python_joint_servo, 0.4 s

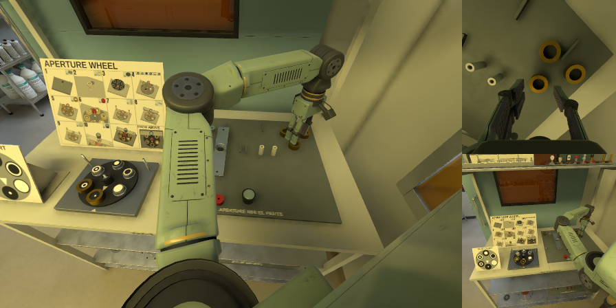R joints 15 106 91 81 74 91 79, 548 -484 870, 0 0 -100, 9 -100 0, 54. Torso joints 581. Base. Camera 225 -38 1309, 59 -32 -74, -48 -88 0
arm.servo_j([0.261, 1.853, 1.597, 1.415, 1.291, 1.592, 1.378])
arm.gripper.move(0.054)
torso.move(0.581)
base.move(0.000, 0.000, 0.000)

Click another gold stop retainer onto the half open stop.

arm.servo_j([0.252, 1.808, 1.633, 1.448, 1.330, 1.543, 1.364])
